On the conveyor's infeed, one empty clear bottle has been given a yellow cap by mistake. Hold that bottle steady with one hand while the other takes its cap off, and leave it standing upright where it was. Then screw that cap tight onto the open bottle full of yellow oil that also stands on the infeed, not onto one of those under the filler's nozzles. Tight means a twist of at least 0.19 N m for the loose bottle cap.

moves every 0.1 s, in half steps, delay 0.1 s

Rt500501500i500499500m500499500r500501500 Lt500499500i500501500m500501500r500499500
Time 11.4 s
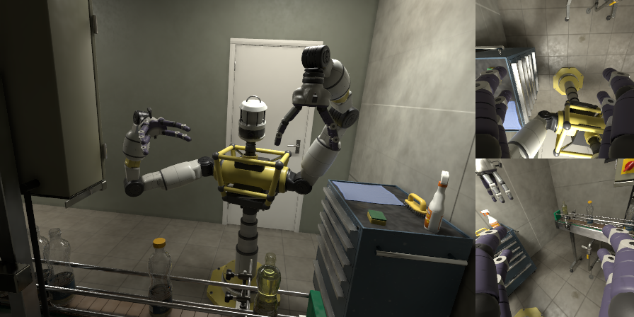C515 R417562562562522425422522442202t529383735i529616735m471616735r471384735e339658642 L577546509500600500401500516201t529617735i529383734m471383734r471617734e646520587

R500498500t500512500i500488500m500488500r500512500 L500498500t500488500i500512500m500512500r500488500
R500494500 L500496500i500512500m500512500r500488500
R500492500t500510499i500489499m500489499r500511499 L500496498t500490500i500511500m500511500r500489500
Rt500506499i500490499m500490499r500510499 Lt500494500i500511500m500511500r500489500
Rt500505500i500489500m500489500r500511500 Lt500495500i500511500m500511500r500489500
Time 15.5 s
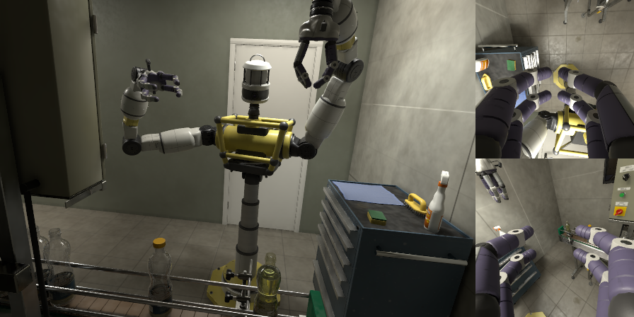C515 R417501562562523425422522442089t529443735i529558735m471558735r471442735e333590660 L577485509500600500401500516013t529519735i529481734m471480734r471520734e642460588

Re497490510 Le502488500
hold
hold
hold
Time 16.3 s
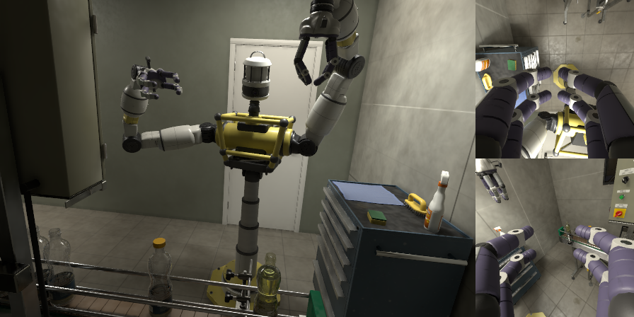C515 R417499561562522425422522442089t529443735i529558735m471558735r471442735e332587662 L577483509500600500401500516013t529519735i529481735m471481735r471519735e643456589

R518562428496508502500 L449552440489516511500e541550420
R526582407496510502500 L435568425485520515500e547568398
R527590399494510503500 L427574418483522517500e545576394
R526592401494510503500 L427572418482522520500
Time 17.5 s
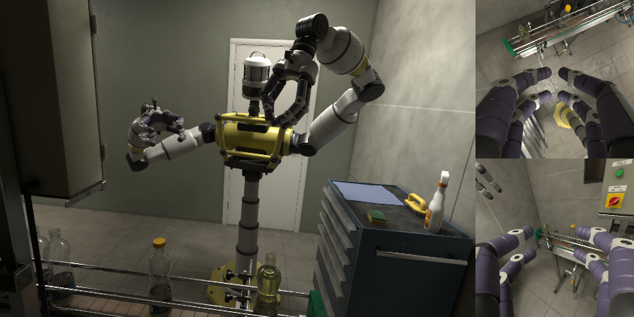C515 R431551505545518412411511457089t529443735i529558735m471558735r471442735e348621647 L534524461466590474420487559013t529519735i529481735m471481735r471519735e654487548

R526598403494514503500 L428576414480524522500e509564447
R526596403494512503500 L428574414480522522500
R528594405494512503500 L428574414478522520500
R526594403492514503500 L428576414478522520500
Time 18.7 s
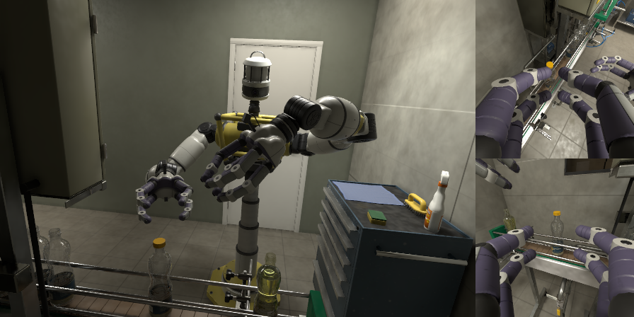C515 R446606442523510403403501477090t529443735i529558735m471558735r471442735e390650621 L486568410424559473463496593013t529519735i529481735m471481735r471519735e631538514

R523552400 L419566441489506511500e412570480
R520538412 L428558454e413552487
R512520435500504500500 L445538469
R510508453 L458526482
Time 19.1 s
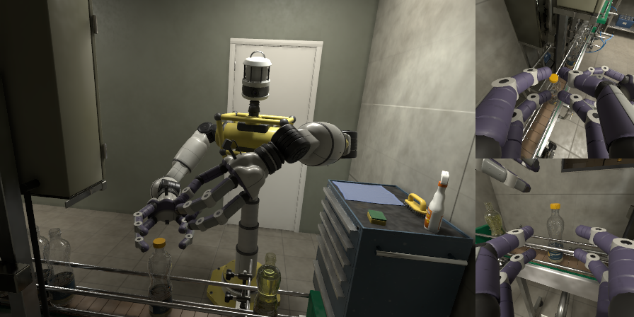C515 R450616422520508402402500480090t529442735i529558735m471558735r471442735e402647610 L471581399419554475469498595013t529519735i529481735m471481735r471519735e611550511

R506504475 L477514490
R501502492
L500498500
L500496500498498500500
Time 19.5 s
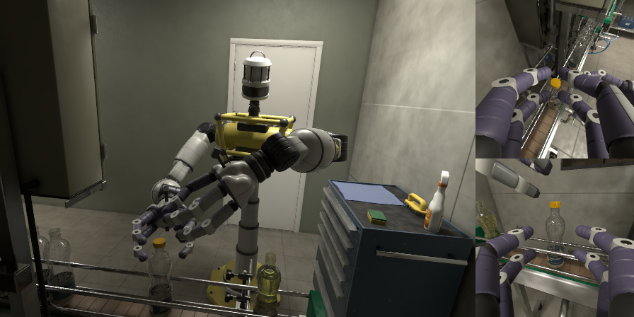C515 R451617418519508402402500481090t529442735i529558735m471558735r471442735e405646608 L467584397420553473468499595013t529519735i529481735m471481735r471519735e609551511

hold
R500500498
hold
hold
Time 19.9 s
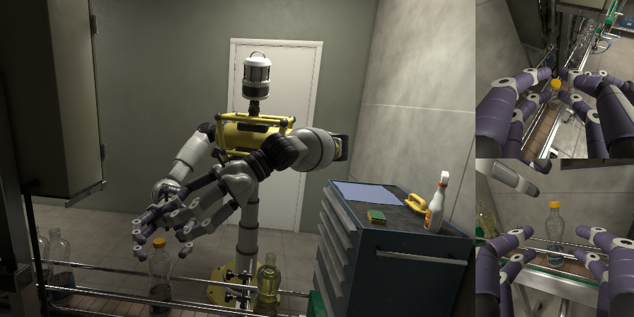C515 R451617417519509402402500481090t529442735i529558735m471558735r471442735e405646608 L466584397420553472467500594013t529519735i529481735m471481735r471519735e609551511

hold
R500498500
hold
hold
hold
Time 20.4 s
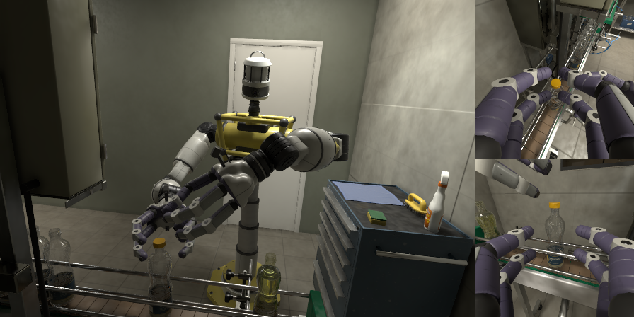C515 R451617418519509402402500481090t529442735i529558735m471558735r471442735e405646608 L467584397420553472467500594013t529519735i529481735m471481735r471519735e609551511

R504504478 L498500500
R508506453 L496500500502498498500
R512510435 L494500501502498496500
R512512435t500505500i500495500m500495500r500505500 L492502501502498496500
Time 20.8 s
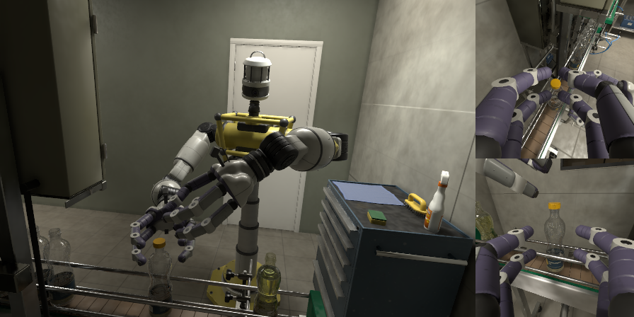C515 R453617411519508402402500481090t529442735i529558735m471558735r471442735e407643605 L466584397421554472466499594013t529519735i529481735m471481735r471519735e608550511

R511508441 L490502503502498496500
R510506449t500506500i500495500m500495500r500505500 L490502501502498496500
R507504461t500501500i500499500m500499500r500501500 L492500501500498496500
R506504473t500507498i500490498m500490498r500510498 L496500502500498496500
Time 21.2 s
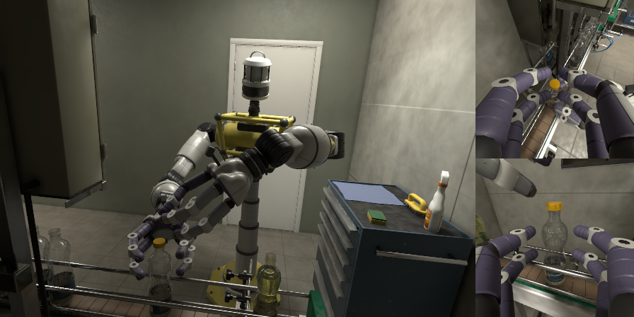C515 R455619399519508402402500481079t529448735i529553735m471553735r471447735e414631595 L464584397423557472465499594013t529519735i529481735m471481735r471519735e604549512

R505502486t500502500i500497500m500497500r500503500 L498500502
Rt500508498i500490498m500490498r500510498
Rt500498501i500502501m500502501r500498501
Rt500504500i500496500m500496500r500504500
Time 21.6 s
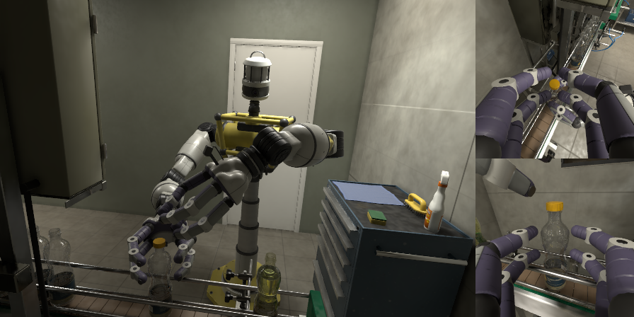C515 R455620397519508402402500481066t529454734i529546734m471546734r471454734e415630593 L464584398423557471465500594013t529519735i529481735m471481735r471519735e604548512

Rt500503501i500497501m500497501r500503501
hold
Rt500504500i500496500m500496500r500504500
Rt500505500i500495500m500495500r500505500
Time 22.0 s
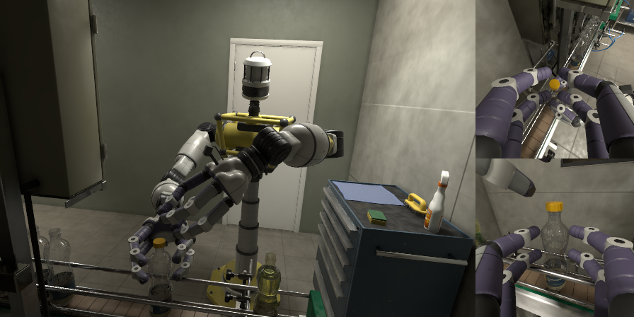C515 R455619397519509402402500481061t529457735i529543734m471543734r471457734e415630593 L464584398423557471465500594013t529519735i529481735m471481735r471519735e604548512

Rt500505500i500495500m500495500r500505500
Rt500505500i500495500m500495500r500505500
Rt500499500i500501500m500495500r500505500
Rt500499500i500501500m500495500r500505500
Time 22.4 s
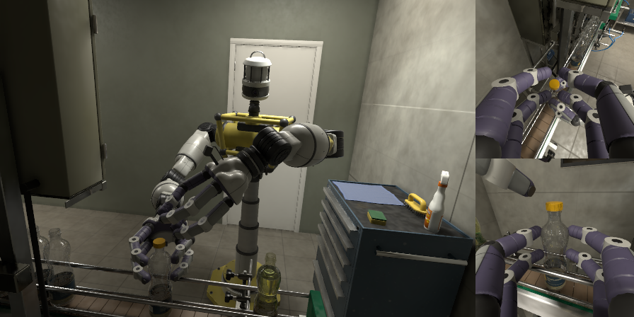C515 R455619397519509402402500481053t529461735i529540735m471537734r471463734e415630593 L464584398423557471465500594013t529519735i529481735m471481735r471519735e604548512

Rm500495500r500505500
Rt500501500i500499500m500499500r500500501
Rt500509498i500487497m500489497r500511497
Rt500517495i500475493m500477492r500523492
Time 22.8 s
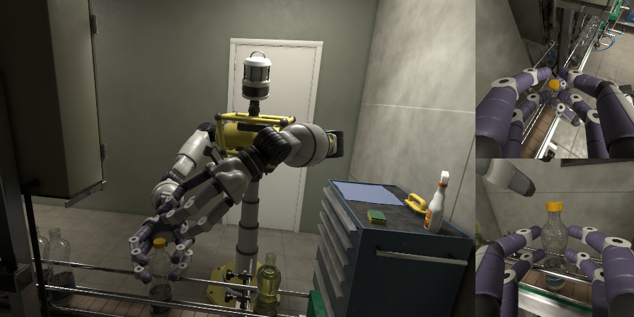C515 R455619397519509402402500481052t529461735i529539734m471534735r471465735e415630593 L464584398423557471465500594013t529519735i529481735m471481735r471519735e604548512

Rt500523492i500468489m500468488r500533487
Rr500531488
hold
hold
hold
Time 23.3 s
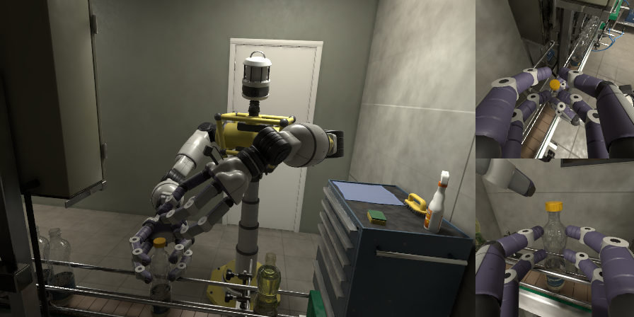C515 R455619397519508402402500481044t529465733i529534733m471531733r471469734e416630593 L464584398423557471465500594013t529519735i529481735m471481735r471519735e604548512

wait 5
R498502502
hold
hold
R500502500
R500502500502500500500 L496500498
L471502490
